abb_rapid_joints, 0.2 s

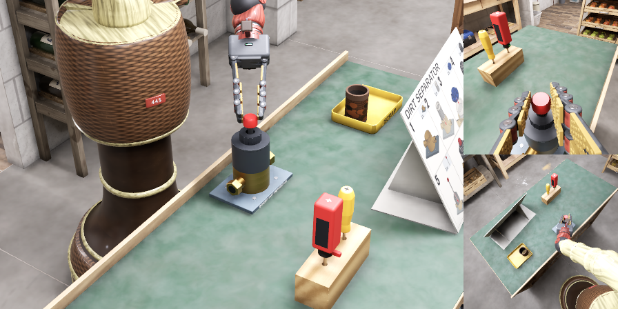R joints -17 -1 57 90 -107 42 -37, 683 11 203, 72 -45 -52, -53 -85 0, 30. Torso joints 252. Camera 1897 -740 1102, -71 41 -58, 52 85 -3
MoveAbsJ [-16.7,-0.5,57.2,90.4,-106.7,41.9,-37.2], vmax, fine, tool0;
g_MoveTo 30.4;
Set_torso [252.2];

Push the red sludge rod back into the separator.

MoveAbsJ [-16.6,0.3,58.2,89.7,-107.9,42.1,-35.7], vmax, fine, tool0;
g_MoveTo 15.9;
